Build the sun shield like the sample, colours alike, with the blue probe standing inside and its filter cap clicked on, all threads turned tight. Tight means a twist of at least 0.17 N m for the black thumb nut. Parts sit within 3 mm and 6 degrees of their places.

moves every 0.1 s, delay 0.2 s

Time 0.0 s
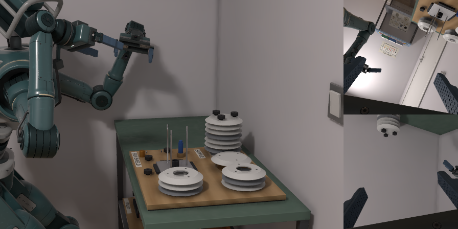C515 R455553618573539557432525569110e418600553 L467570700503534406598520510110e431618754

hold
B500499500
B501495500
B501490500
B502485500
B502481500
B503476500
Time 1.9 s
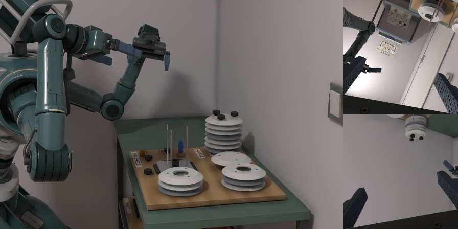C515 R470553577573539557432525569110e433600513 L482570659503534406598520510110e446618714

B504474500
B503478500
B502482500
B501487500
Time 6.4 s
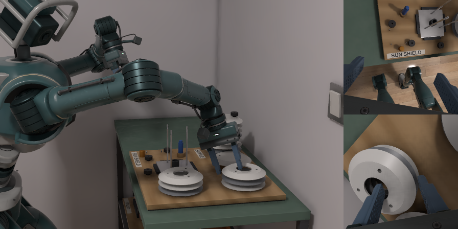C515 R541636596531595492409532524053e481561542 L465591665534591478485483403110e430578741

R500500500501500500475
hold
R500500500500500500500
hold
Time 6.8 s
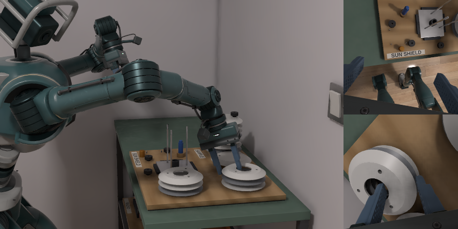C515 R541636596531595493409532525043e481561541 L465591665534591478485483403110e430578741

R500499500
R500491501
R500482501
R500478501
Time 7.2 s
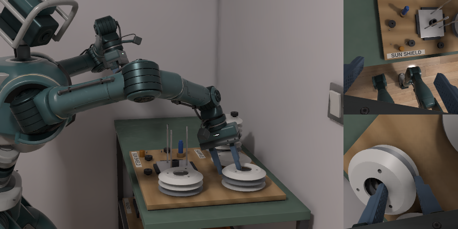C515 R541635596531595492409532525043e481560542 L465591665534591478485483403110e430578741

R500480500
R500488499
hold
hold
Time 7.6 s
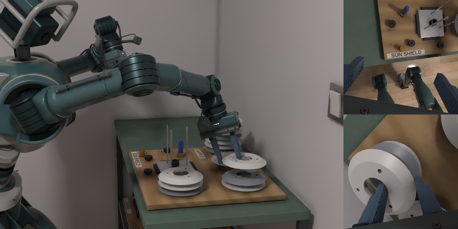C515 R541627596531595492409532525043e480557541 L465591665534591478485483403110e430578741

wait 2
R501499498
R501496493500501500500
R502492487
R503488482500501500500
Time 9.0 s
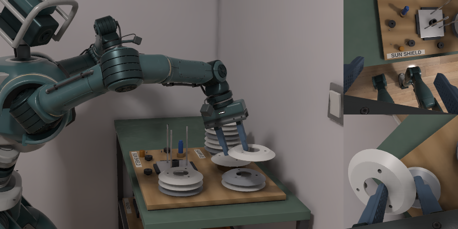C515 R542613571531595490410533530043e468551525 L465592665534591478485482403110e430578741

R488480454500504500500e474496475
R486482455500504500500e473498475
R483485456500504500500e473501475
R481488458499503500500e472504475
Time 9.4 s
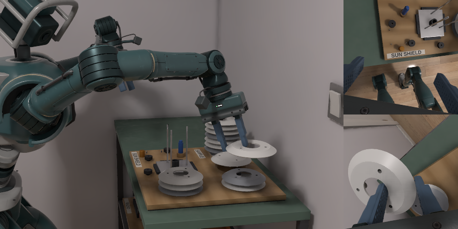C515 R537604552531594489412533535043e457549514 L465592665534591478485482403110e430578741

R479492461e473507477
R478496465499501501500e474511478
R477499469e475515479
R478503474500500500500e476518480
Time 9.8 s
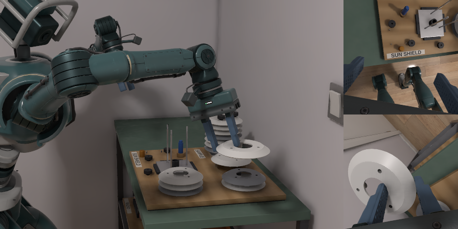C515 R529599535531594487414533538043e445552504 L465592665534591478485482403110e430578741

R478506480500498500500e478521481
R479509486500497500500e482523484
R481511491499496501500e487526487
R483511496499495501500e490529489
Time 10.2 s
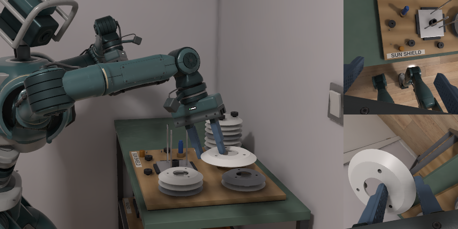C515 R520600525531594488414533538043e437559497 L465591665534591478485482403110e430578741

R486511500500494500500e492529491
R489510503500494500500
R492507505500495500500e499523496
R494505505500496500500e500515498
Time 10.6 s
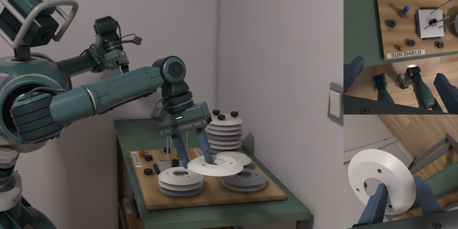C515 R513605523531594489411533532043e432571493 L465591665534591478485482403110e430578741

R495505506500495500500e497502499
R494507508500494500500e491488499
R494507510500493500500e493492499
R495505511500493500500e499505499
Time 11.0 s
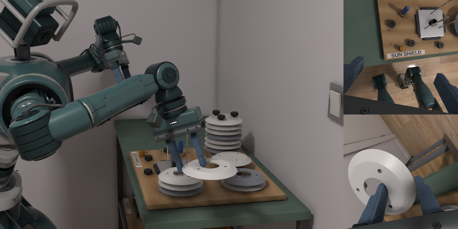C515 R510608525532594492409533525043e431577491 L465591665534591478485483403110e430578741

R496504511500494500500e502510499
R497504509500495500500e500501500
R498503507500496500500e495487500
R498502505500496500500e492474502
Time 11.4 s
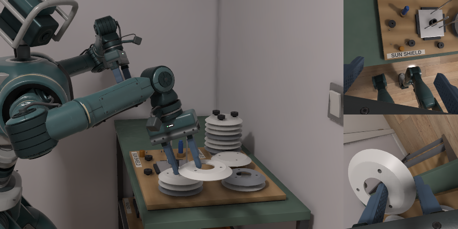C515 R508610529532594495407533516043e430577491 L465591665534591478485483403110e430578741

R498502509500495500500e494474503
R497502515501492500500e503500501
R497503518501491500500e512527499
R497503518500491500500e517538500
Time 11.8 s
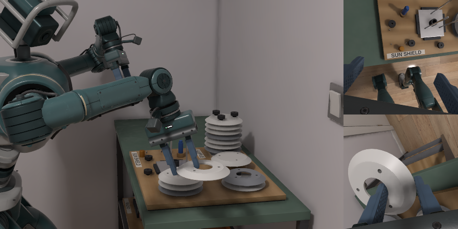C515 R507611532533594496406533510043e428569492 L465591665534591478485483403110e430578741

R497502519500490500500
R497501520500490500500e519531504
R497500520500490500500e518527506
R497499520500490500500e517520507
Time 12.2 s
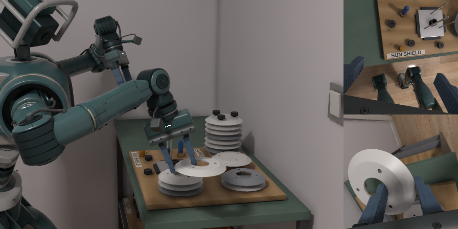C515 R506613541532595502406532495043e435585492 L465591665534591478485483403110e430578741

R497498520500490500500e514515506
R497498519500490500500e514512507
R497498517500491500500e513510507
R497498515500492500500e511507506
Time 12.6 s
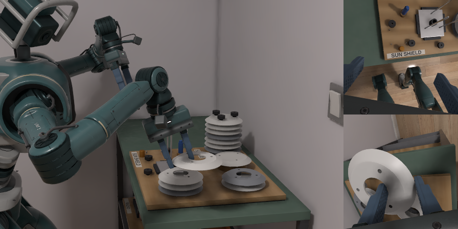C515 R504612549532595507407533481043e442592495 L465591665534591478485483403110e430578741

R497498513500493500500e509505505
R498498510500494500500e507503504
R499498508500496500500e506503503
R499498506500497500500e504501502
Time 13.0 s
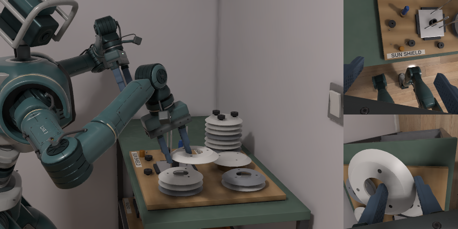C515 R503612555531595510410532471043e446595497 L465591665534591478485483403110e430578741

hold
hold
hold
R504502509500499500500
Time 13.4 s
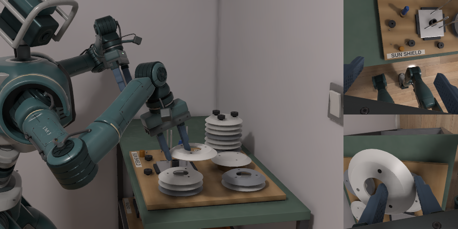C515 R503611557530595512411532468043e447595498 L465591665534591478485483403110e430578741

R509505519500498500500
R517509533500497500500e532513524
R523512545500495499500e537507530
R528515556500493499500e542508540
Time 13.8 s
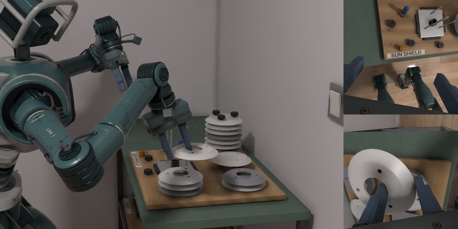C515 R505612561530595512411532466043e452598501 L465591665534591478485483403110e430578741

R530516560500493499500e540505543
R529516560501493499500e535504545
R528515557501493499500
R527515555501493499500
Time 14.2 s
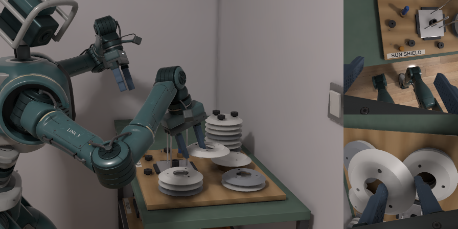C515 R516618582528595514415532459042e469601516 L465591665534591478485483403110e430578741

R528516555500494499500
R527517554500494499500
R525518551501494500500
R518518537501495500500
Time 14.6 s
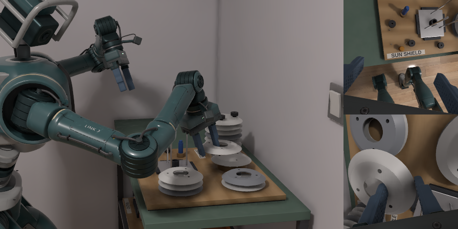C515 R529625605528595517419532451042e481603536 L465591665534591478485483403110e430578741

R511517521
R505513508501499499500
R502508502
hold
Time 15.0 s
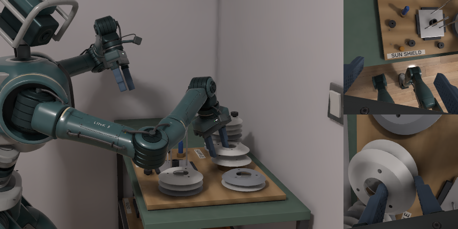C515 R537633621526595519422532446043e485605551 L465591665534591478485483403110e430578741

R500501500500500500510
R500500500
hold
hold
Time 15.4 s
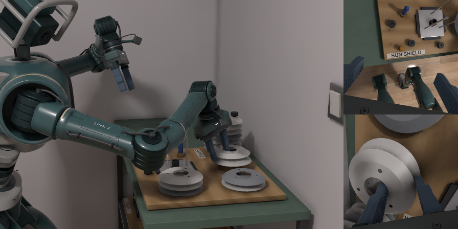C515 R538634621527594519423533446052e485605551 L465591665534591478485483403110e430578741

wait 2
R499495499
R498490496500503501500
R500486488500511501500
R502487479500521502500
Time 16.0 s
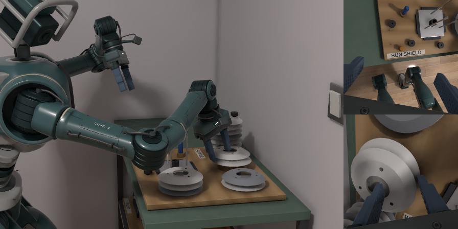C515 R537633621527594519423533446053e485605551 L465591665534591478485483403110e430578741

R503493468499532503500
R504500462499539503500
R505506460500542501500
R504509463500540499500
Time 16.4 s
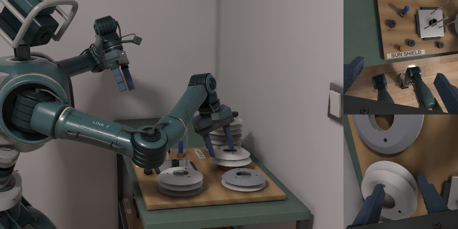C515 R538629609529596506406529483053e485603547 L465591665534591478485482403110e430578741

R503510474500528499500
R502509486500515499500e498499492
R501506493499507500500e500496496
hold
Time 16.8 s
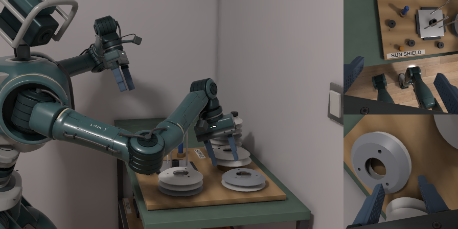C515 R539633597530595494408530523053e483604542 L465591665534591478485483403110e430578741

R500500501500500500500
hold
hold
R500498500501500502500
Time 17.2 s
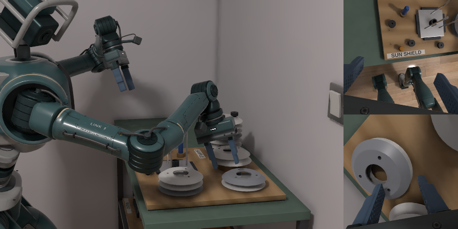C515 R539634597529595492408530525053e483603542 L465591665534591478485483403110e430578741

R500496500501500505500
R501496500502500508500
R502498499502500509500e503493505
R501501499501500507500e502491501
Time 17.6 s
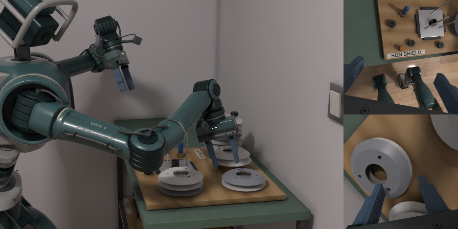C515 R539632597523597494406524526053e484602543 L465591665534591478485483403110e430578741

R501502499501500504500
R500503499
hold
R500500500
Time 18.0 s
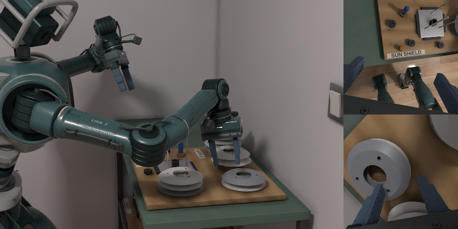C515 R539633596516599496405517526053e484600544 L465591665534591478485483403110e430578741

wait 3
R501503497
R502507494
R503513492500501501500
R503516493
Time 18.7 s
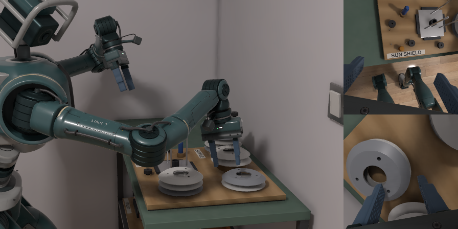C515 R540634595517599496405517526053e484600543 L465591665534591478485483403110e430578741

R502514495
R501509498
R501504500
hold
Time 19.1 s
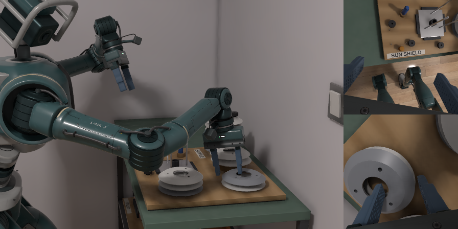C515 R541639593516599496405516527053e483602542 L465591665534591478485483403110e430578741

hold
R500500500500500500475
hold
hold
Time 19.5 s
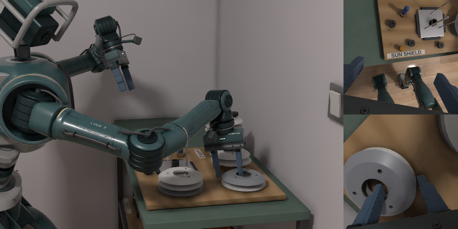C515 R541640593516599496405516527053e483603542 L465591665534591478485483403110e430578741

hold
R499499500
R499491500
R500482500
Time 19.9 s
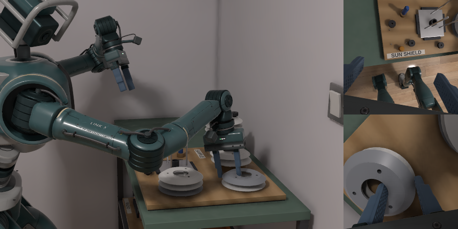C515 R541640593516599496405516527043e483603542 L465591665534591478485483403110e430578741

R501477500
R500480500
R500488500
hold
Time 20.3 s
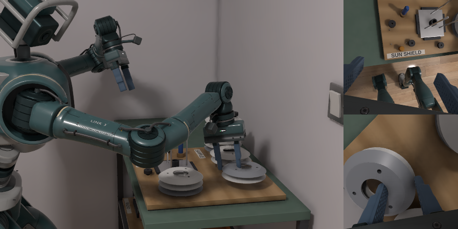C515 R541632593515599496405516527043e484599542 L465591665534591478485483403110e430578741

R500499500499500500500
hold
hold
hold
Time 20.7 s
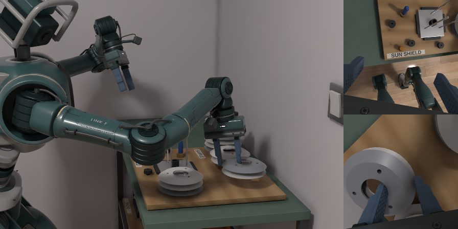C515 R541631593515599496405516527043e484598543 L465591665534591478485483403110e430578741

R500506500
R500512500
R500519500
R500520500
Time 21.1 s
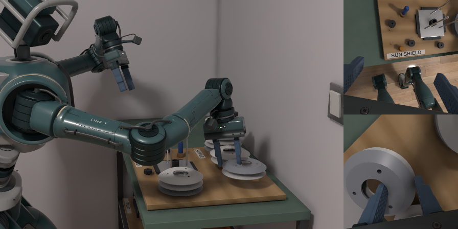C515 R541633593515599495405516527043e484599543 L465591665534591478485483403110e430578741

R500516500
R500508500501500499500
R500503500
R500501500500500500510
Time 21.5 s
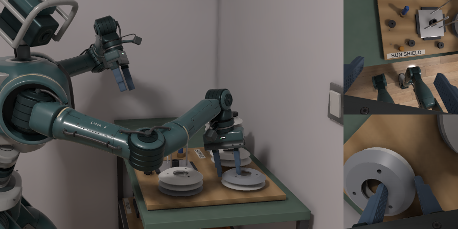C515 R541640593516599495405516527043e483602542 L465591665534591478485483403110e430578741

hold
hold
hold
hold
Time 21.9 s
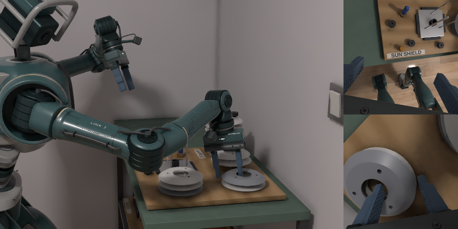C515 R541640593516599496405516527053e483602542 L465591665534591478485483403110e430578741

R501500500
R502500500500500500475
hold
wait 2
R500498500
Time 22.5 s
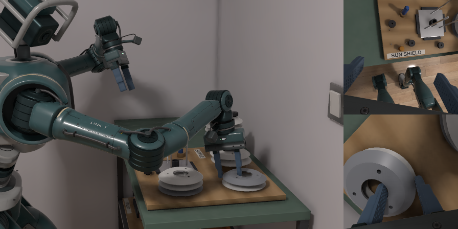C515 R541640593516599496405516527043e483602542 L465591665534591478485483403110e430578741

R500490500
R500482500
R500479500
R500481500
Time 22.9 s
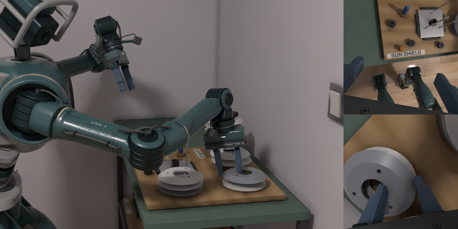C515 R541638593516599496405516527043e483602542 L465591665534591478485483403110e430578741

R500488499
hold
hold
R500500500
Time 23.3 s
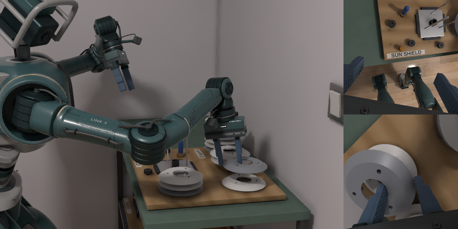C515 R541631593516599496405516527043e484598543 L465591665534591478485483403110e430578741

R500499500
R500492501
R499484502e502487500
R493472505500498500500e503474498
R485465509500496500500e502464495
R473467516500493500500e500464494 Le500500500
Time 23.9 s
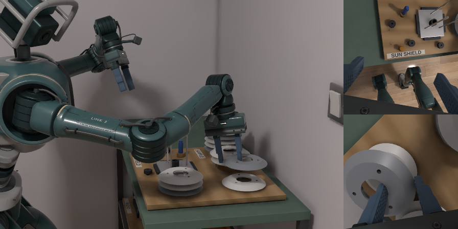C515 R541627593516599496405516527043e485593542 L465591665534591478485483403110e430578741

R462475520500490500500e498466494
R453481524500488500500e497475494
R448482526500486501500e498475500
R449483527500486501500e499478504
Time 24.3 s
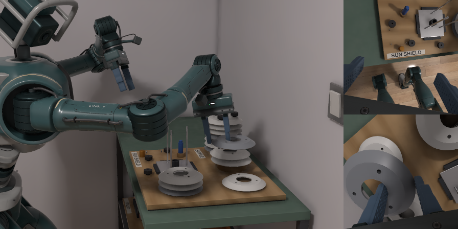C515 R529614601517599498403517516043e484579540 L465592665534591478485483403110e430578741

R451484526500487500500e499478507
R452485525500487500500e499477511
R453486525500488500500
R461494521500490500500
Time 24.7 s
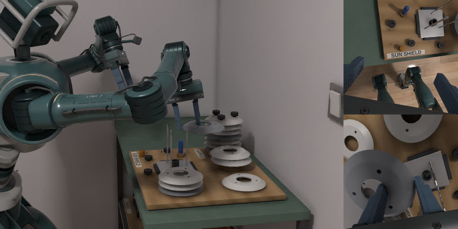C515 R508607613517599501402517497043e484569542 L465591665534591478485483403110e430578741

R470503516500492500500
R484509509500495501500
R494510504
R499507501
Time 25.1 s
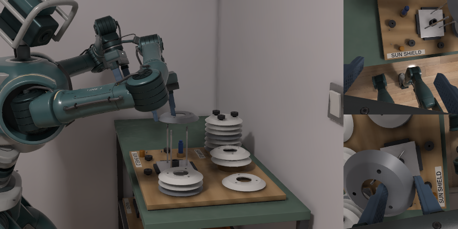C515 R494605621517598503403517484043e485567547 L465591665534591478485483403110e430578741

hold
hold
hold
R501501499500501500500
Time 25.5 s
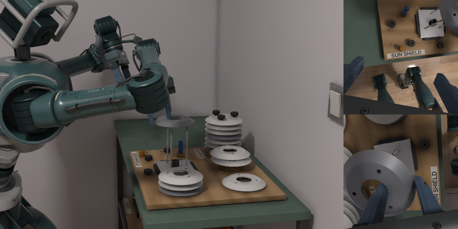C515 R492608622516599503403516482043e485568547 L465591665534591478485483403110e430578741

R502502498
R502503498501502500500
hold
R501501499
hold
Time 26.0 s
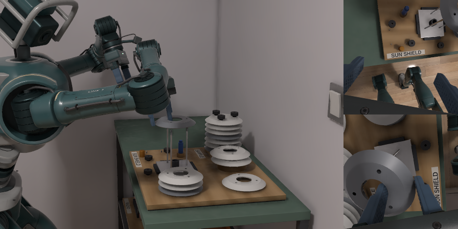C515 R493608621516599503403516484043e485569546 L465591665534591478485483403110e430578741

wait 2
R500501500
R499502500500500501500
R499504500
R500505500
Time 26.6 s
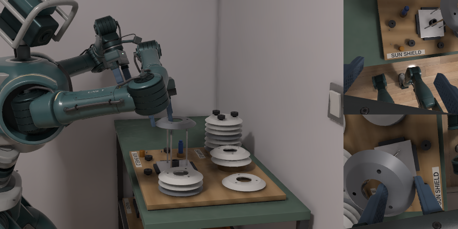C515 R493609621516599504403516485043e485570546 L465591665534591478485483403110e430578741

R500505500
R500505500
R500505500
R500506500
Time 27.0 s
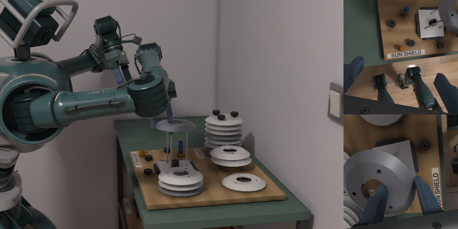C515 R493611621515599504402516485043e485571546 L465591665534591478485483403110e430578741

R500506501
R500506501
R500505500
R500504500
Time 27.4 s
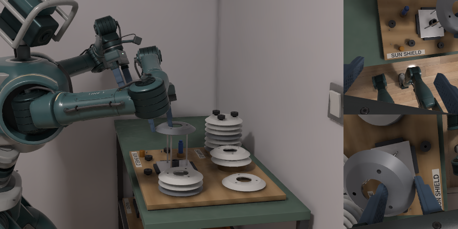C515 R493613621515599503402516485043e485572546 L465591665534591478485483403110e430578741

R500503500
hold
R500500500
hold
